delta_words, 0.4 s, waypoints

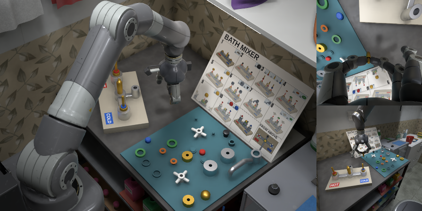R 53 1229 1285, -1 100 0, -18 0 98, 6, tips 0 -17 158, 30 96 176, 0 12 160, -30 95 176. Base. Camera 1343, 0 71 71, 100 0 0

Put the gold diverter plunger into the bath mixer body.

R left 94 up 12 away 61 cw 10 close 6t500505498i500500500m500493496
